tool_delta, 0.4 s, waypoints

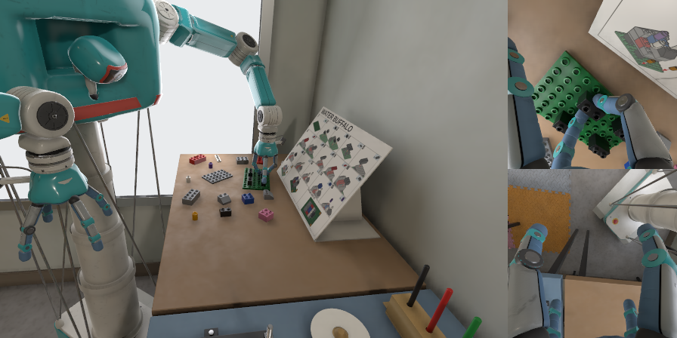R -306 332 412, 1 100 1, 48 -1 88, 126, tips 0 -73 123, 72 0 123, 0 72 123, -72 0 123. L 65 453 948, -1 100 1, 100 1 -3, 8, tips 0 10 122, 96 0 108, 0 -12 123, -94 0 110. Base. Camera 478, 3 42 91, 100 -6 0

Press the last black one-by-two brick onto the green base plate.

R500500500 L501500507500500500492t500473478i503500497m500540461r496500496 B500500500
